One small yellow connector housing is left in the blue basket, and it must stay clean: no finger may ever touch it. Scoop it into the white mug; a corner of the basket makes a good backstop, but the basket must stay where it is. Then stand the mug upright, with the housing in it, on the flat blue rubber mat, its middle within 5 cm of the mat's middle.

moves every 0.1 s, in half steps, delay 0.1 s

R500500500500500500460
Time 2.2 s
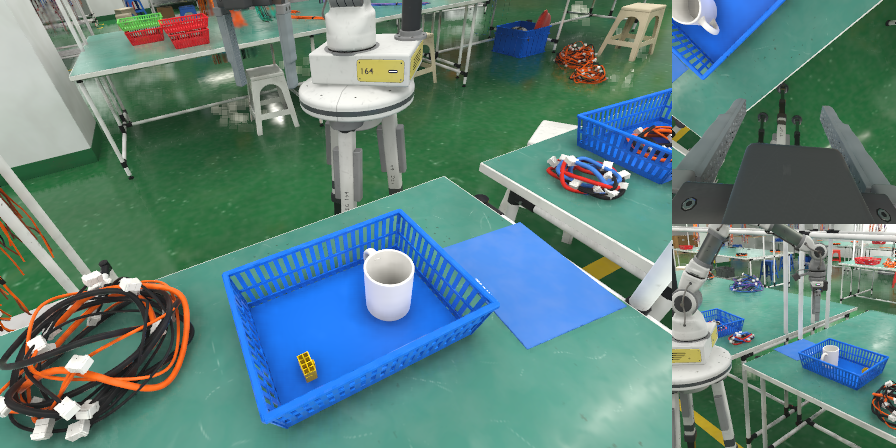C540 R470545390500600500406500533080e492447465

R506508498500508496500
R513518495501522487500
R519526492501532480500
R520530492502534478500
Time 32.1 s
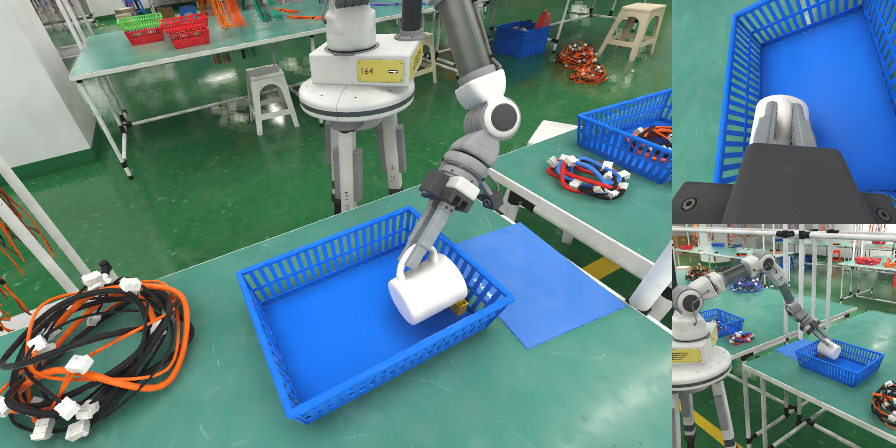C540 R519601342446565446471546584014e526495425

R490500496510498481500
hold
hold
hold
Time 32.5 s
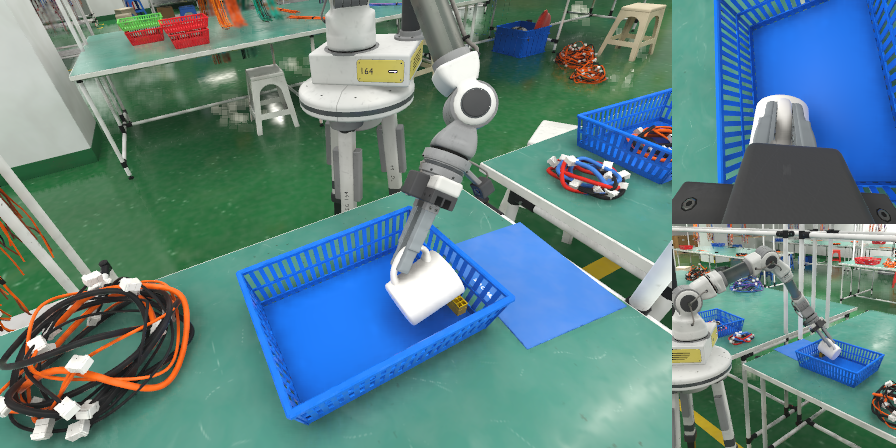C540 R516602341457576452476542588014e517492425

R491494489514494503500
R478492479526488505500
R447498476524490495500
R422508482515494485500
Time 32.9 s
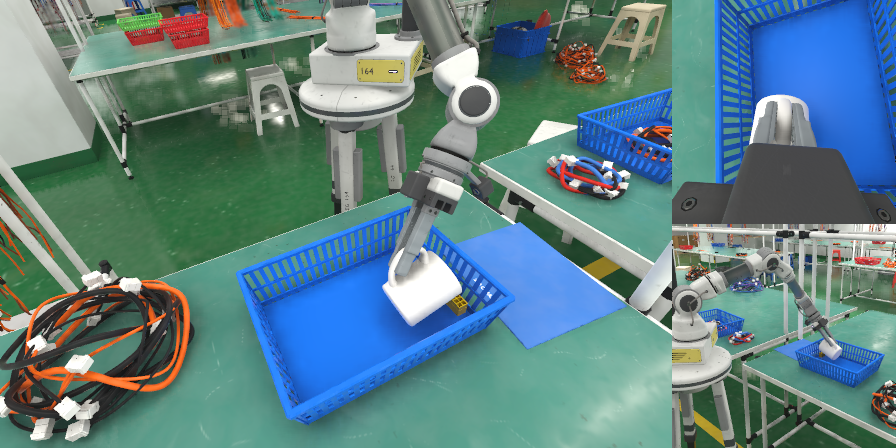C540 R514601339457580458472533590014e513494423

R402510482510498483500
R397510480507500486500
R397506475503500492500
R395502471
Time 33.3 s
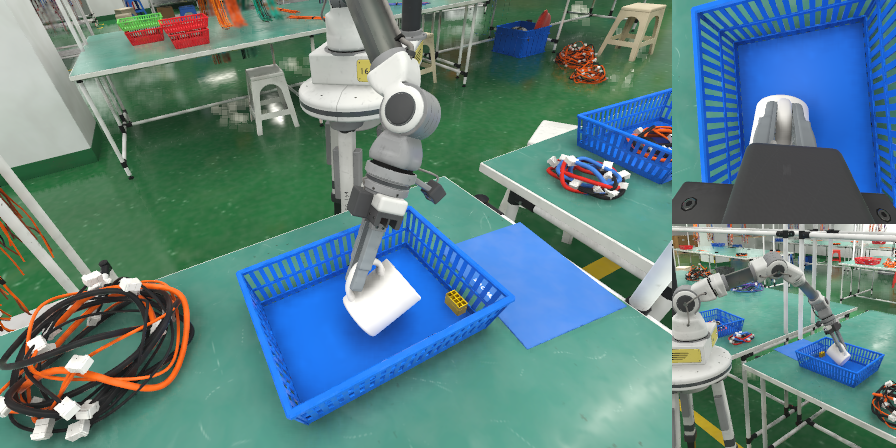C540 R496603335466587465473527592014e496497423

R395500470
R397498471
R424498477
R452498483
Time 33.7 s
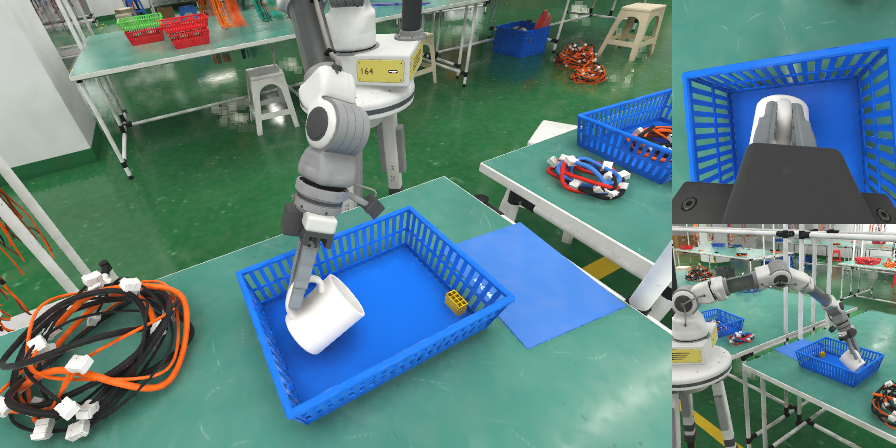C540 R474604328467588465473527593014e484504423

R470498484
R470498484
R468498485
R473498487
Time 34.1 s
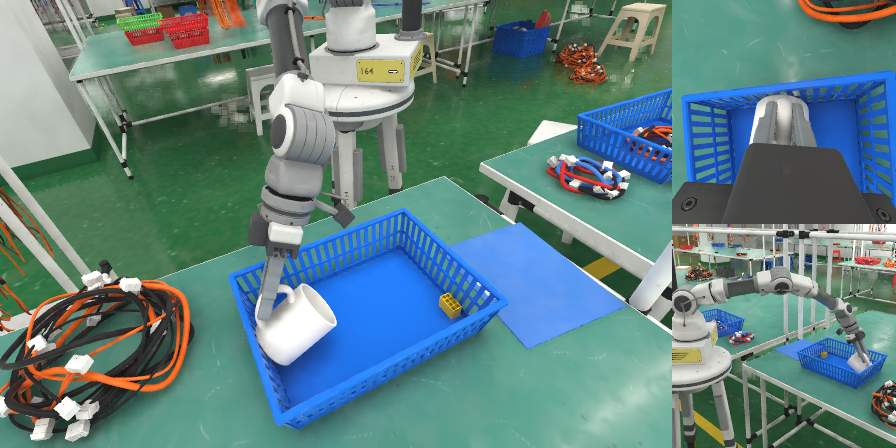C540 R465604325467588465473527592014e480509423

R482498492
R497498497
R516498508
R532496515
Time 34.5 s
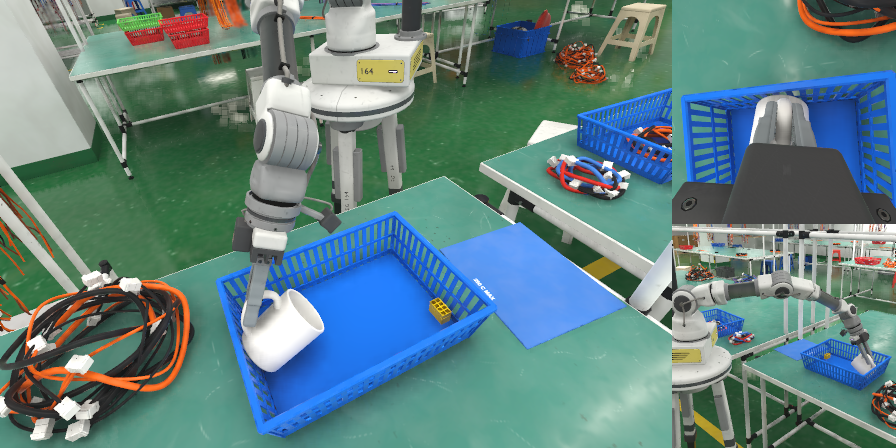C540 R461604323467588465473527592014e479512423

R525498514
R510498504
hold
hold
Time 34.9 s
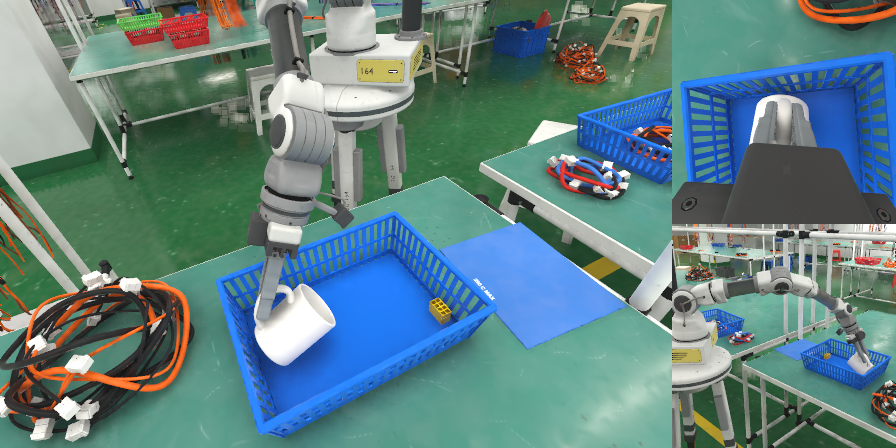C540 R465604325467588465473527592014e480508423

R547496504491502506500
R593494510482504514500e582450490
R618492514479504517500e613446491
R611494517479504517500e614464494
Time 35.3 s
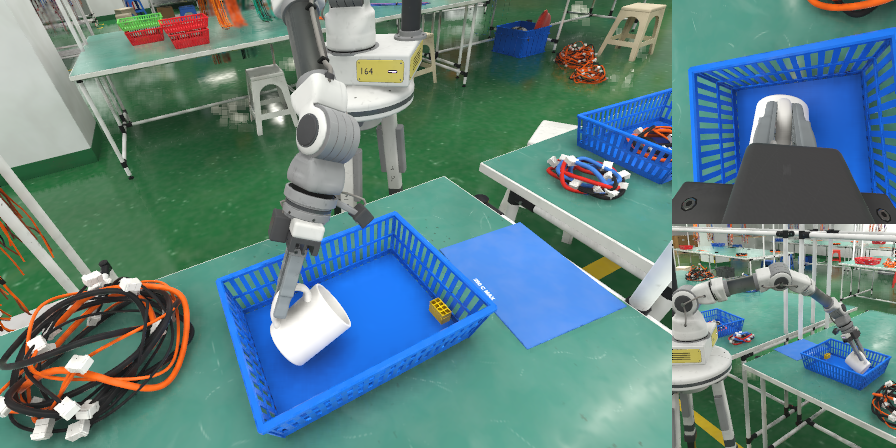C540 R475604326463584460473531591014e488503422

R606496517480504519500
R607498519482504518500
R601502519482502520500
R591506521485502521500
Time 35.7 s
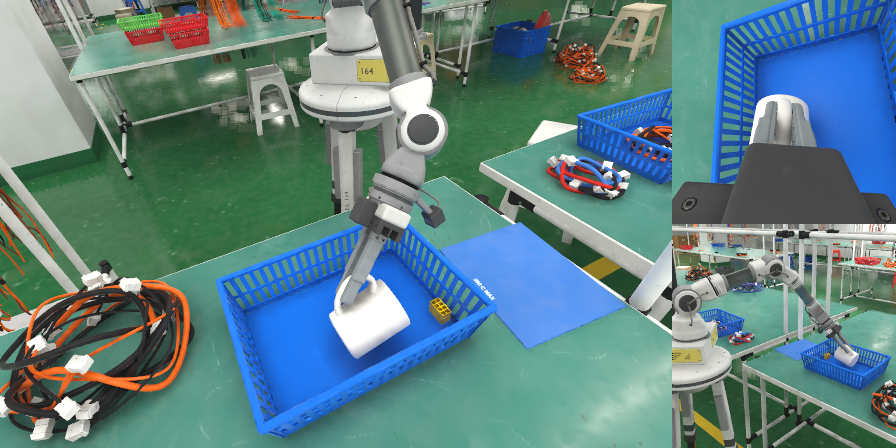C540 R497603330451571450470540586014e511499421

R568504520491500515500
R538500515
R517498510
R513498505
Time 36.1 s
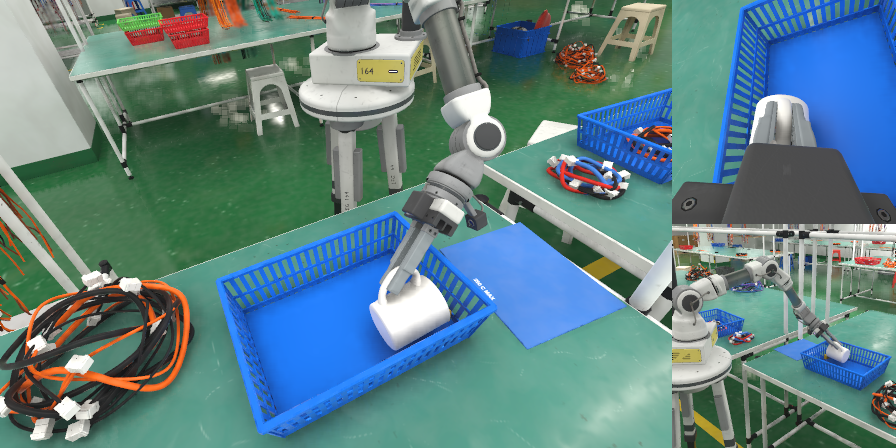C540 R512604333444562445466543583014e525502423

R508496503500500496500
R505492502501500493500
R503490503504500490500
R505490502506500489500
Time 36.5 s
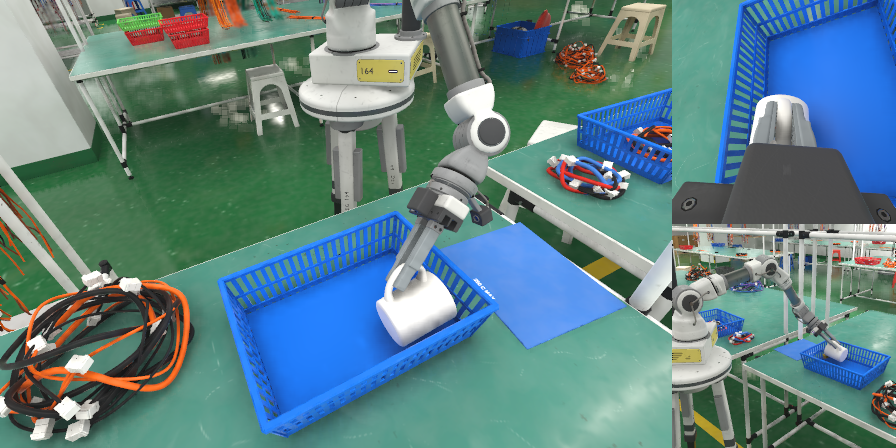C540 R514603334445563445467544584014e525501423

R505490502506500489500
R505492502504500490500
R501494502
R500496500500500496500
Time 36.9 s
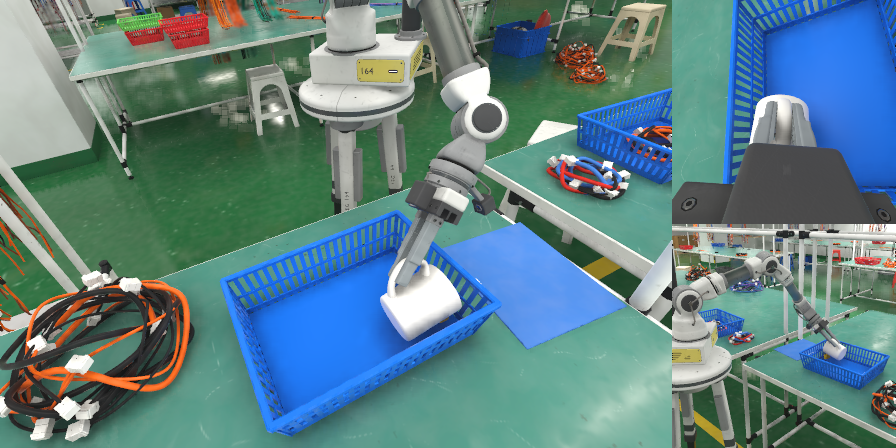C540 R515602335451570448470542586014e521497423

R497500499
R495502498
R492504497499500503500
R490502496496500506500
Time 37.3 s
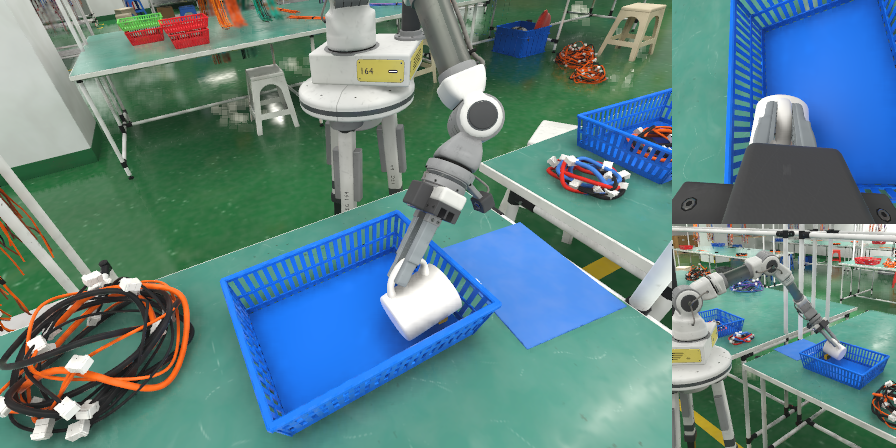C540 R514602335452571449471542586014e520497423

R485498500489500511500
R479496506483500516500
R469494515477498518500
R463494521475496519500
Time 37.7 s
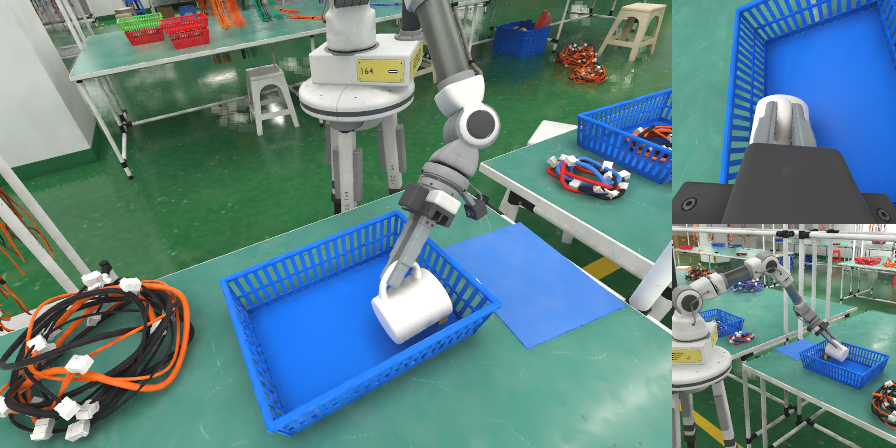C540 R511602335447563444468546583014e523498423

R468492526477496518500
R478494526481496516500
R488496518489498509500
hold
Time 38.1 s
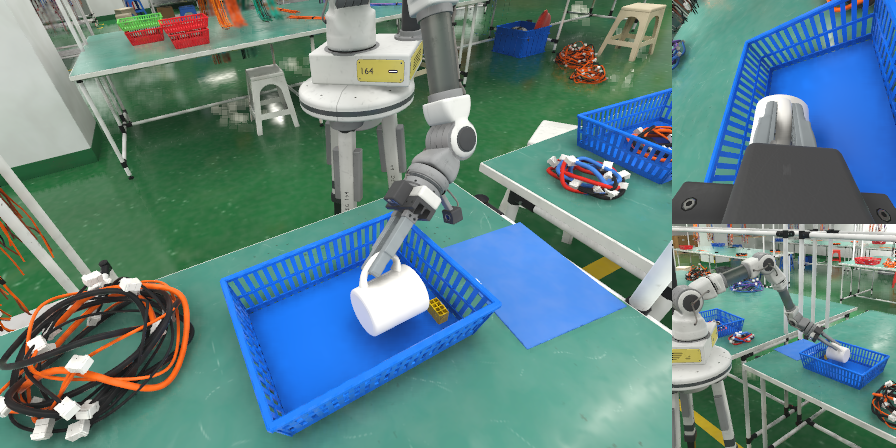C540 R505601339442546433459554573014e529498425

hold
hold
R513508479507502501500
R526516459515506505500
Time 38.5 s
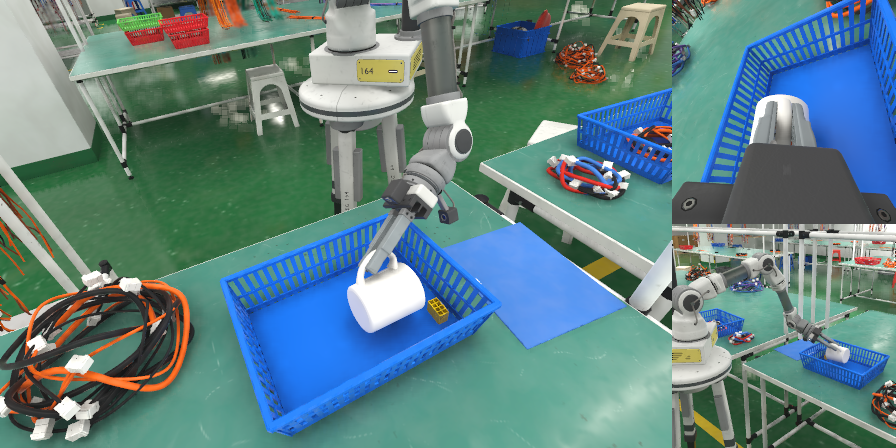C540 R504601340441545432458555573014e530499425

R531516459516506507500
R523508478512504504500
R516500491510502494500
R511500500510500483500
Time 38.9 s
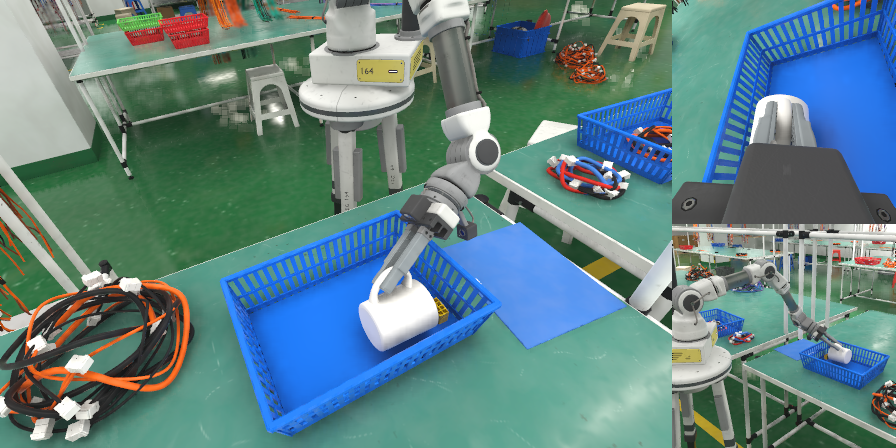C540 R509604333437549440459545580014e530507423

R509498505512500476500
R511496506512500476500
R516496508509500479500
R522496511507500484500
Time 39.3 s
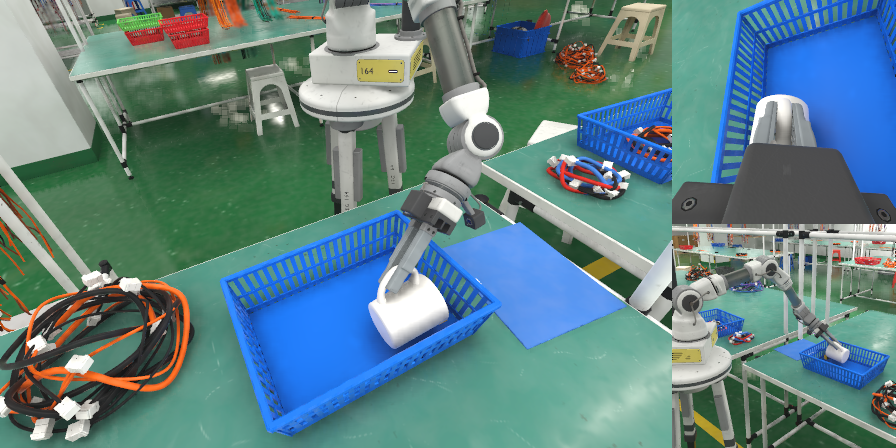C540 R511604334445563445466543584014e524501423

R523494510
R518492508
R513486505498500505500
R503480503493500509500
